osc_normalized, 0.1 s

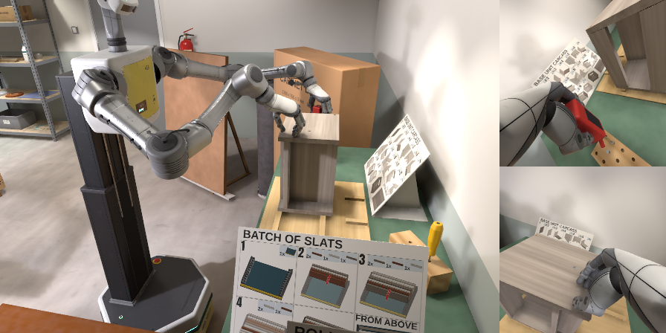R 683 -70 1076, 4 35 -93, 100 -3 3, 24, tips 15 31 134, 24 70 136, 7 71 135, -11 71 131. L 768 384 961, 3 -1 -100, -82 57 -3, 35, tips 14 -25 134, 24 -75 135, 8 -77 136, -12 -69 131. Base. Camera 807 -1200 1509, -20 87 -45, 98 21 -3

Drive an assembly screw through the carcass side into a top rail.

[0.000, 0.000, 0.000, 0.000, 0.000, 0.000, 0.54, 0.000, 0.000, 0.000, 0.000, 0.000, 0.000, 0.000, 0.000, 0.000, 0.000, 0.000, 0.000, 0.001, 0.002, -0.006, 0.000, 0.000, 0.000, 0.61, 0.000, 0.000, 0.000, 0.000, 0.000, 0.000, 0.000, 0.000, 0.000, 0.000, 0.007, -0.003, 0.000, 0.000, 0.000]
